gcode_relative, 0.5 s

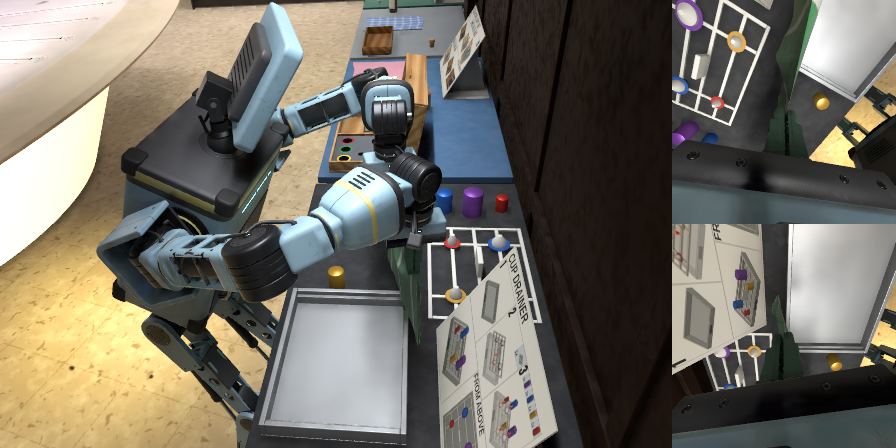R 538 -141 280, 0 0 -100, -92 -39 0, 2. L 454 63 288, 0 0 -100, -92 -40 0, 2. Base. Camera 658 -942 999, -26 76 -60, 96 27 -7

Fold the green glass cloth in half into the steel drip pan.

T1 G91 G1 X0.0 Y0.0 Z0.0 A0.0 B0.0 C0.0 S0.0
T2 G91 G1 X0.0 Y0.0 Z0.0 A0.0 B0.0 C0.0 S0.0
M100 (base) 0.0 0.0 -12.2
